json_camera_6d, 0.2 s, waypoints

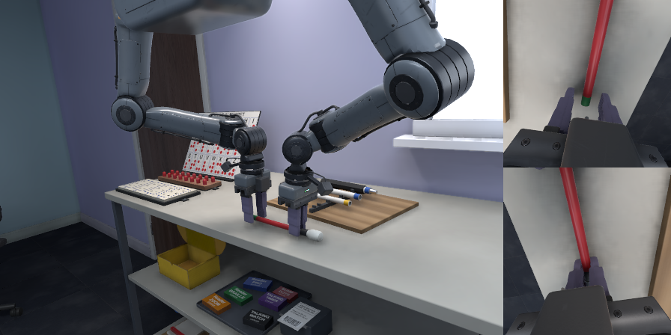R 113 153 874, 1 96 28, 70 -21 68, 12. L 10 131 971, 7 97 23, -70 21 -68, 40. Base. Camera 358, -8 -97 -21
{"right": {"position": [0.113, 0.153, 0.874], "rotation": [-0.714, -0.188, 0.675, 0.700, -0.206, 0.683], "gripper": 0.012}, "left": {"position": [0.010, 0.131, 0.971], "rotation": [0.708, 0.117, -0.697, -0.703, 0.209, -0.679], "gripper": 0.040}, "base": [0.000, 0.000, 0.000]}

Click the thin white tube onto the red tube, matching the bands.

{"right": {"position": [0.128, 0.154, 0.857], "rotation": [-0.714, -0.188, 0.674, 0.700, -0.207, 0.684], "gripper": 0.000}, "left": {"position": [0.005, 0.111, 0.973], "rotation": [0.732, 0.110, -0.673, -0.678, 0.212, -0.703], "gripper": 0.040}, "base": [0.000, 0.000, 0.000]}
